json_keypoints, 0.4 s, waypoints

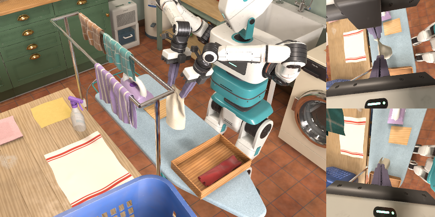R 458 -68 1192, 20 -2 -98, -98 8 -20, 2. L 466 22 1185, 17 -36 -92, -98 8 -21, 2. Base. Camera 1276 843 2102, -49 -58 -66, -76 65 -1
{"right": {"points": [433.4, -66.1, 1309.2, 468.6, -69.1, 1194.0, 447.0, -67.3, 1189.5]}, "left": {"points": [446.3, 65.7, 1294.8, 455.3, 22.9, 1182.5, 477.0, 21.1, 1187.1]}, "base": [0.0, 0.0, 0.000]}

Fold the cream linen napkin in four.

{"right": {"points": [433.3, -68.1, 1310.2, 469.0, -71.6, 1195.1, 446.4, -69.9, 1190.4]}, "left": {"points": [446.0, 66.1, 1293.3, 454.4, 24.1, 1180.6, 476.9, 22.2, 1185.3]}, "base": [-0.5, 0.0, 0.000]}
